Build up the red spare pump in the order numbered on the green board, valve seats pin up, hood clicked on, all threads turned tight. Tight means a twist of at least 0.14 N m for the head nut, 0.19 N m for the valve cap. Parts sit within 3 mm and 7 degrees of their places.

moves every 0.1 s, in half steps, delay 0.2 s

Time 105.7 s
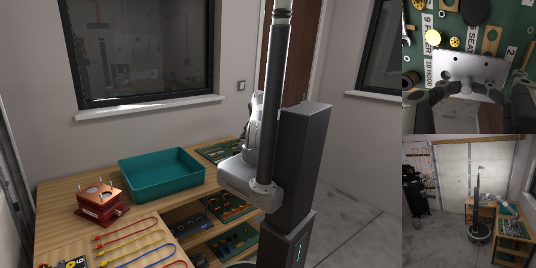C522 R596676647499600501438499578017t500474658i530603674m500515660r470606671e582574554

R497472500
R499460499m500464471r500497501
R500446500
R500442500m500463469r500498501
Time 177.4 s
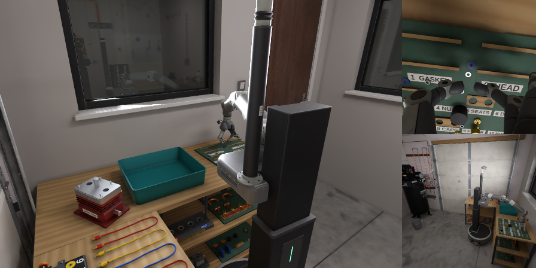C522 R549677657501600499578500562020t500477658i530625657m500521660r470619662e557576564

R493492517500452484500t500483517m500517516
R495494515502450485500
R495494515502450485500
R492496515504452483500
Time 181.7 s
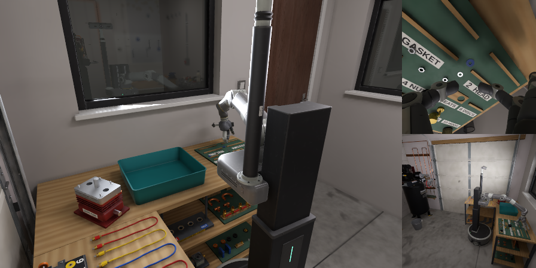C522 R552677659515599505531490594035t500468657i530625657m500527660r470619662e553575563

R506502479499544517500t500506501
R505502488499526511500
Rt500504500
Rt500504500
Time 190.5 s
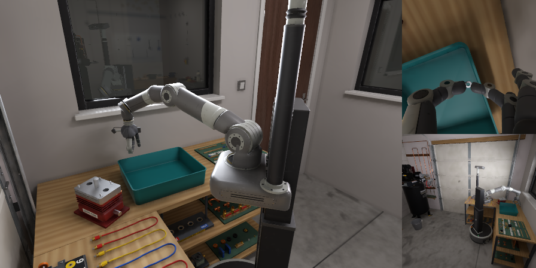C522 R393656567500600500487500599008t500482658i530601673m500513660r470600674e469558512

R465490406500496500500
R463492404
R463490404500496500500
R463490407
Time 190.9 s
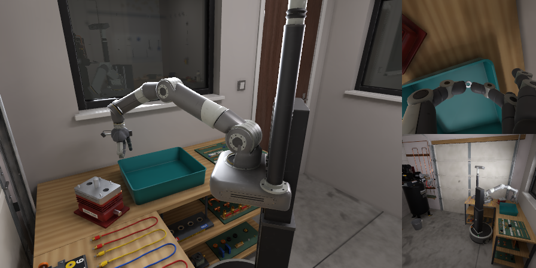C522 R385655547500600500484500599008t500482658i530601673m500513660r470600674e466550502

R463490407500498500500
R465492406499496499500
R463492404
R462490406500496500500
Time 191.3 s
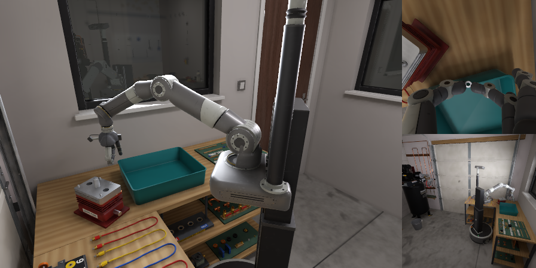C522 R377652526500600500482500598008t500482658i530601673m500513660r470600674e462547491

R463490407
R465490406499496501500
R465492406499496501500
R464492409500496500500e485516462
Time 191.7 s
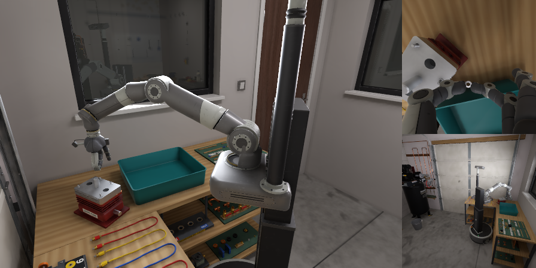C522 R369650505500600500479500598008t500482658i530601673m500513660r470600674e458547480

R468492416
R470492427499498501500
R478494442499498501500
R485496459
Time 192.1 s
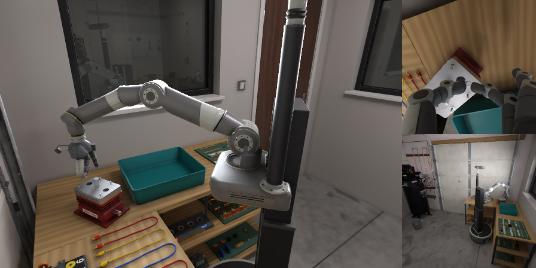C522 R361648485500600500477500597008t500482658i530601673m500513660r470600674e455550471

R493498480
R498500494
hold
hold
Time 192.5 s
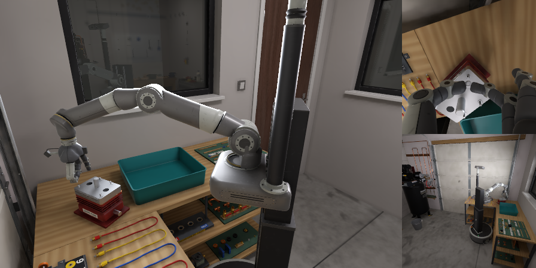C522 R358647475500600500476500597008t500482658i530601673m500513660r470600674e453553467

hold
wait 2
R499500499
hold
R500500500
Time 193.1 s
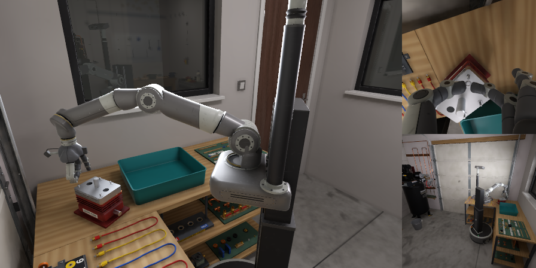C522 R358648475500600500476500597008t500482658i530601673m500513660r470600674e453553467

hold
R501502501
R501516501
R501530501
R501530501
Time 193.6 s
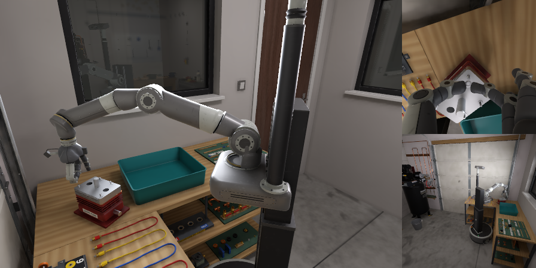C522 R358648475500600500476500597008t500482658i530601673m500513660r470600674e453553467

R501522501t500504498m500496499
R503514500
R501510501
R500506500
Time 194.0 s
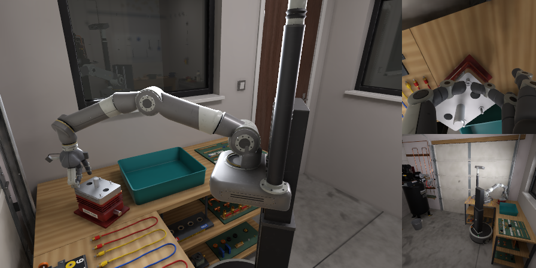C522 R358654475500600500476500597008t500482658i530601673m500513660r470600674e452556467

R500502500
hold
hold
R500496500m500495497
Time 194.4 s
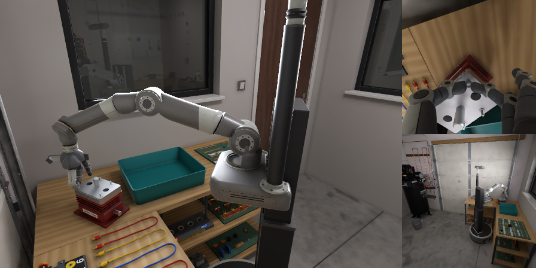C522 R358655475500600500476500597007t500483658i530601673m500514661r470600674e452556467

R500494500
R503496500
hold
R501504499
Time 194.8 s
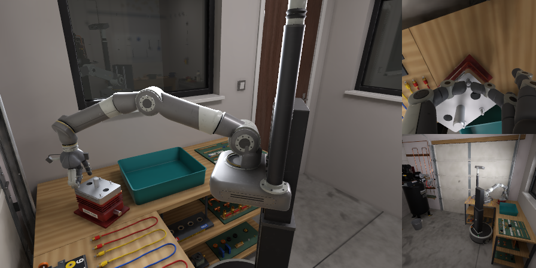C522 R358654475500600500476500597007t500483658i530601673m500514661r470600674e452556467

R501508499
hold
R500502500t500502499m500495498
hold
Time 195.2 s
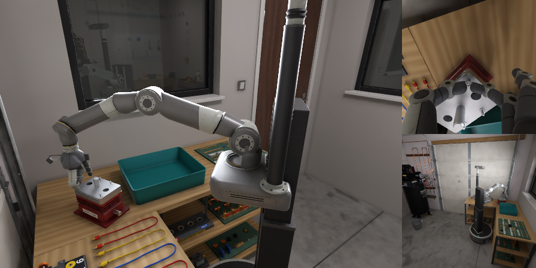C522 R358655475500600500476500597005t500484657i530601673m500512660r470600674e452555467

hold
R500498500
R500494500
R501494501
hold
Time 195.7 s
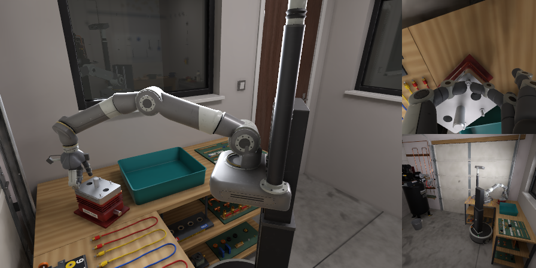C522 R358655475500600500476500597005t500484657i530601673m500512660r470600674e452555467

R501504501
R500508500
R500506500
hold
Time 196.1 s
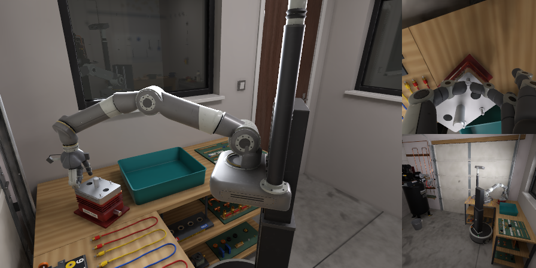C522 R359655475500600500476500597005t500484657i530601673m500512660r470600674e452555467

hold
R500508500
R500514500t500502499m500497499
R500510500t500501500m500499500
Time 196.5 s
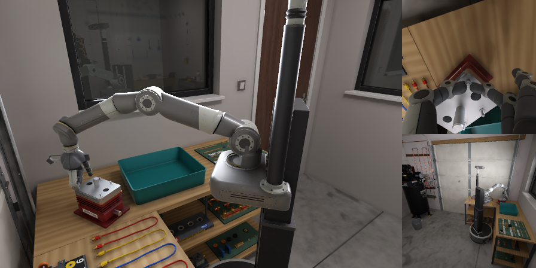C522 R358656475500600500476500597005t500484657i530601673m500512660r470600674e452556467

Rt500499500m500501500
Rt500497500m500502500
Rt500496500m500504500
Rt500495500m500505500
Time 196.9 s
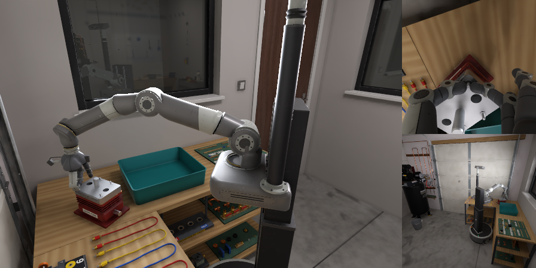C522 R359658475500600500476500597006t500483658i530601673m500512660r470600674e452557467

Rt500497500i500510494m500505500r500510494
Ri500517490r500516490
Ri500519488m500502500r500516489
Ri500513490r500514490
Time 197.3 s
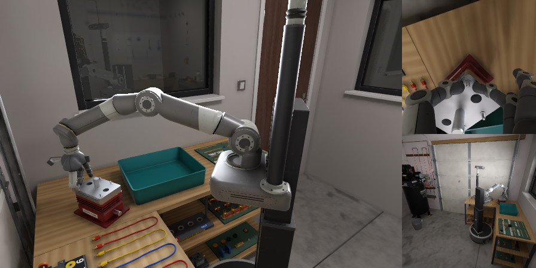C522 R358658475500600500476500597015t500479658i530605671m500517660r470605671e452557467

R503496503i500507494r500510492
R512472511500502500500i500505496
R526446523500504500500r500503497
R548440543500508500500
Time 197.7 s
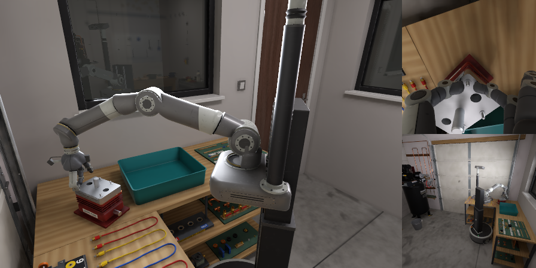C522 R359657476500600500476500597017t500478657i530620662m500519660r470622659e452556467

R566450559501512499500r500501499
R574464568501514499500
R578476570499516499500
R579490571499516499500
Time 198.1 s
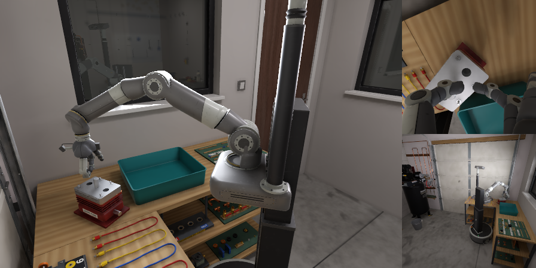C522 R370645486499600501483499599017t500478658i530624657m500519660r470624657e460541471

R579502571499514499500
R579510571500514497500e539466535
R579512574501516499500
R579512571500516500500
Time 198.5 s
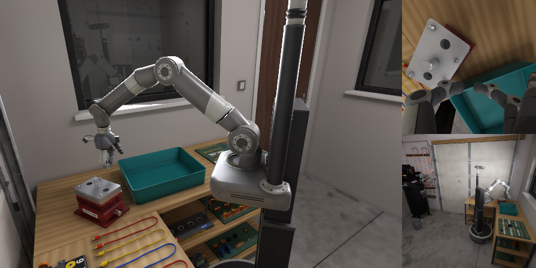C522 R390644504500600500496500600017t500478658i530625657m500519660r470624657e473526479

R579512571499514499500
R579512571500514497500
R578512573501516499500
R579512571500516500500
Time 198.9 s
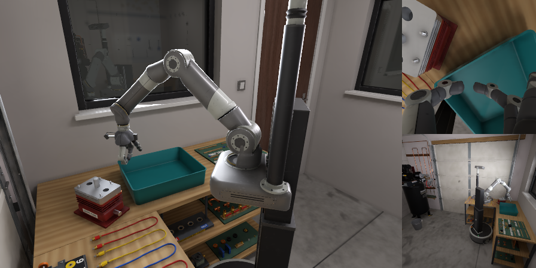C522 R406647519500600500507500600017t500478658i530625657m500519660r470624657e479521484

R579512571500516500500
R581512573500516500500
R579512571500514500500
R578510570501514499500
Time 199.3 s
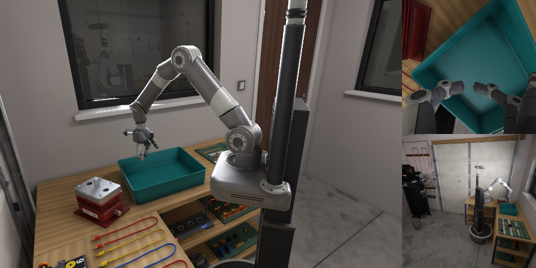C522 R424649535499600500519500598017t500478658i530625657m500519660r470624657e486518490

R579510571501516499500
R579512571500516500500
R578512573500514500500
R579512574500516500500e529506541
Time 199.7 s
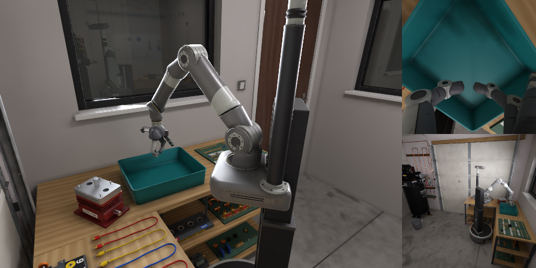C522 R441652551500600500531500595017t500478658i530625657m500519660r470624657e492517497

R579512571500516500500e530508543
R579512571501514499500e527510540
R579512571501514499500e526514538
R579512571500516500500
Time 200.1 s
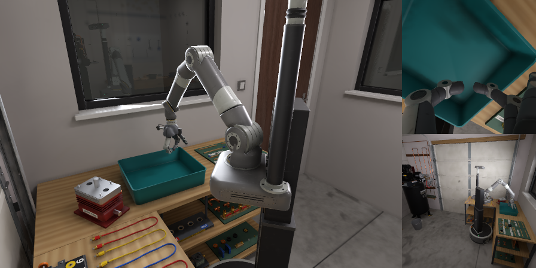C522 R459655568499600500542500591017t500478658i530625657m500519660r470624657e499518506

R579512571500516500500
R579512571500516500500
R579514571501516499500
R578518570501514499500
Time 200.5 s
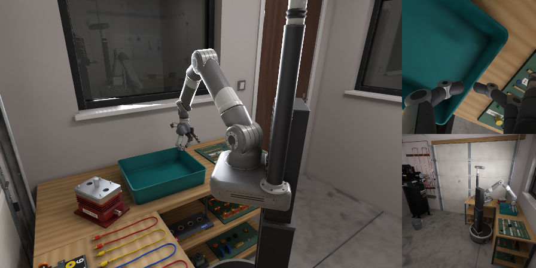C522 R479658586500600500554501584017t500478658i530625657m500519660r470624657e506523518

R578520570500514500500
R578526570500514500500
R578530570503516500500
R577530568503516500500
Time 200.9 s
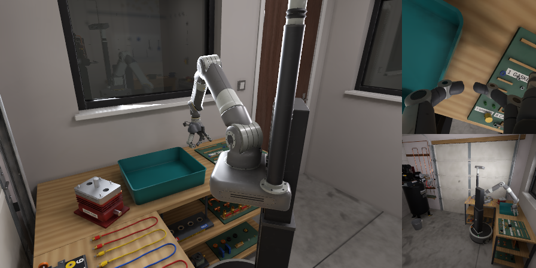C522 R494662600500600499562500579017t500478658i530625657m500519660r470624657e510528525

R577530568500514500500
R577530568500514500500
R575530570503514500500
R570528564503514500500
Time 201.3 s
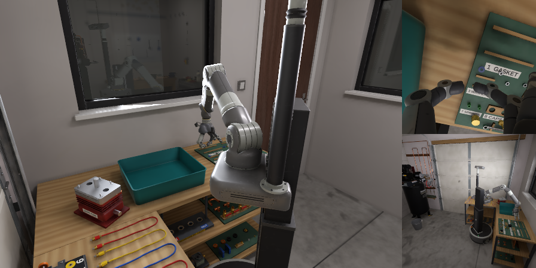C522 R512669616500600499570501571017t500478658i530625657m500519660r470624657e517539536

R562526555503512500500
R548520543503510500500
R534512529501506499500
R516506515
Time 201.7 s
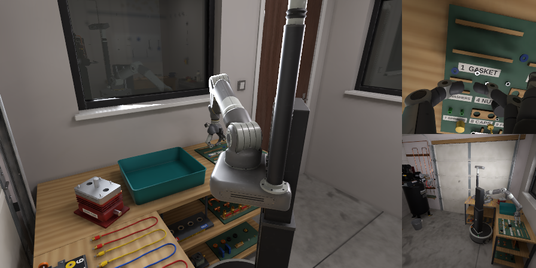C522 R526675629500600500577500564017t500478658i530625657m500519660r470624657e525552545

R504502504500502500500
hold
hold
hold
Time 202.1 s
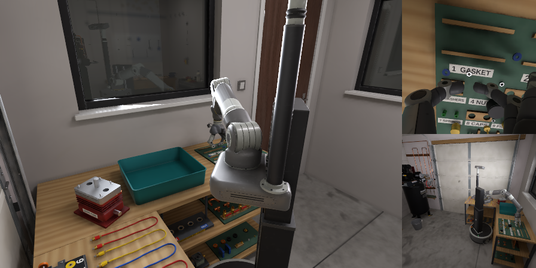C522 R529676632500600499579500562017t500478658i530625657m500519660r470624657e527557547

hold
hold
R499500501
hold
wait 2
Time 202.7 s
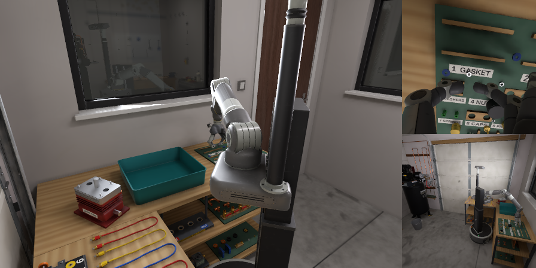C522 R529676632500600500579500562017t500478658i530625657m500519660r470624657e527557547

R500526500501498499500
R501554499503496497500m500501500
R501560499503496497500e502528509
R500548500503498497500e504524507
R501534499
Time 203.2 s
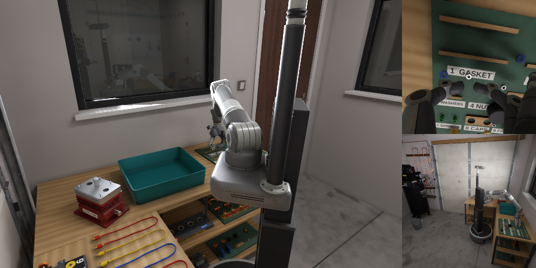C522 R530682632501600501578499563017t500478658i530625657m500519660r470624657e527560548

R500522500
R500510500
hold
Rt500504501m500496500
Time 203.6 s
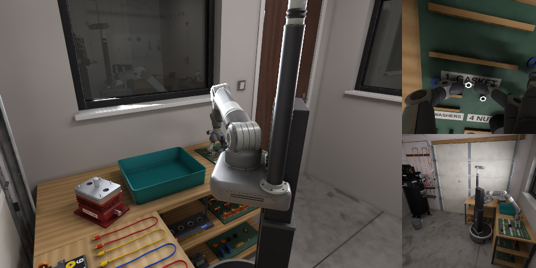C522 R530691632502600502577497564018t500478658i530625657m500519660r470624657e527565550

Rt500505501m500495500
Rm500495500
Rt500504500m500495500
Rt500503500m500495500
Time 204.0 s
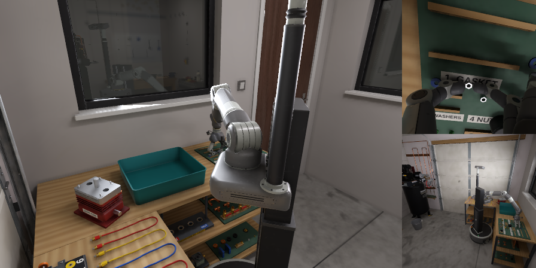C522 R530691632502600502577497564012t500481658i530625657m500517660r470624657e527565550

Rt500499500m500498499
Rt500501498i500496503m500496497r500495504
Ri500493506r500493506
Rt500503499i500493506m500495498r500493506
Ri500492506r500492506
